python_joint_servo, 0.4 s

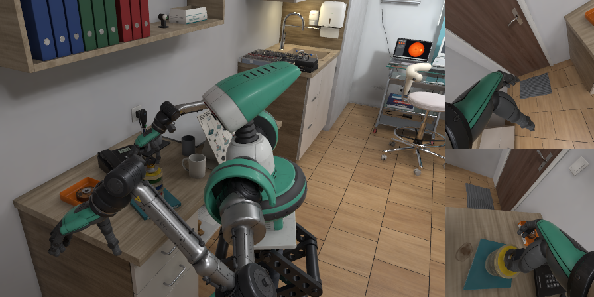R joints 102 70 -80 130 -103 66 -145, 465 -152 214, 0 1 -100, 88 48 1, 68, tips 22 6 124, 24 89 125, 6 89 125, -10 40 66, -21 39 60. L joints -48 75 105 113 95 -98 8, 355 482 371, 0 0 -100, -100 0 0, 96, tips 15 12 123, 21 -106 124, 4 -106 125, -13 -107 122, -28 -104 102. Torso joints 190. Base. Camera 5 1020 914, 12 -88 -46, -99 -15 3
right.servo_j([1.772, 1.222, -1.393, 2.265, -1.799, 1.155, -2.536])
right.gripper.move(0.068)
right.move_thumb(0.022, 0.006, 0.124)
right.move_index(0.024, 0.089, 0.125)
right.move_middle(0.006, 0.089, 0.125)
right.move_ring(-0.010, 0.040, 0.066)
right.move_little(-0.021, 0.039, 0.060)
left.servo_j([-0.843, 1.302, 1.839, 1.967, 1.661, -1.708, 0.138])
left.gripper.move(0.096)
left.move_thumb(0.015, 0.012, 0.123)
left.move_index(0.021, -0.106, 0.124)
left.move_middle(0.004, -0.106, 0.125)
left.move_ring(-0.013, -0.107, 0.122)
left.move_little(-0.028, -0.104, 0.102)
torso.move(0.190)
base.move(0.000, 0.000, 0.000)

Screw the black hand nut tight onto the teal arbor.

right.servo_j([1.768, 1.281, -1.380, 2.276, -1.764, 1.148, -2.584])
right.gripper.move(0.070)
right.move_thumb(0.015, 0.004, 0.124)
right.move_middle(0.006, 0.090, 0.125)
left.servo_j([-0.843, 1.301, 1.839, 1.967, 1.662, -1.708, 0.137])
